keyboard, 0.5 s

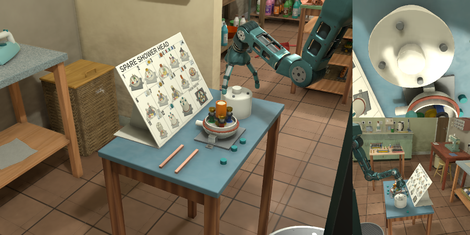R 223 636 1422, 0 100 -1, 33 -1 -94, 147, tips 0 -82 152, 71 41 153, -71 41 153. Base. Camera 766, -1 48 88, 100 2 0

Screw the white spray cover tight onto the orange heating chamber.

> d3 f10 w4 x1
